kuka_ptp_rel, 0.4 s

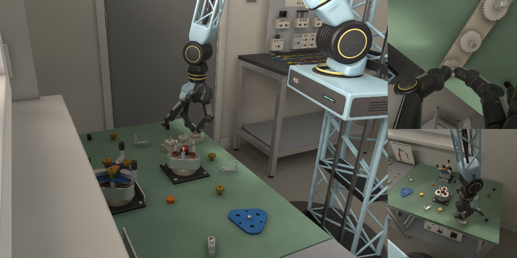R joints 10 36 -9 131 22 14 -3, 510 -142 57, 0 0 -100, 82 -57 0, 1, tips 0 -13 175, 30 115 165, 0 12 177, -30 114 165. Torso joints 480. Base. Camera 792 1020 562, -21 -89 -40, -98 22 2

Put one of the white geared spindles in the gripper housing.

PTP_REL {A1 -2.99, A2 -3.08, A3 -2.34, A4 0.38, A5 -0.77, A6 2.97, A7 2.00}
GRIP(0.0)
SET_index({index_x 0.0, index_y -7.1, index_z 4.5})
SET_ring({ring_x 0.0, ring_y -9.7, ring_z 5.8})
